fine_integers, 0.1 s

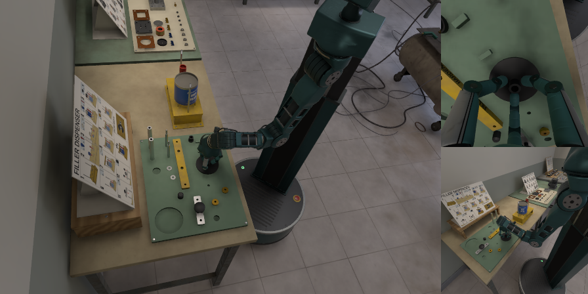R 357 -249 798, 0 0 -100, 26 96 0, 30, tips 0 -23 153, 20 11 153, -20 12 153. Base. Camera 1084 73 1974, -56 -22 -80, -51 85 13
35708,-24941,79803,-4195,-31118,-35,2961,0,-2337,15281,1968,1136,15292,-2011,1161,15276,0,0,0

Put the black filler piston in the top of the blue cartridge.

35699,-24942,79819,-4172,-31140,-43,1809,0,-1737,15281,1468,836,15292,-1511,861,15276,-2,2,0
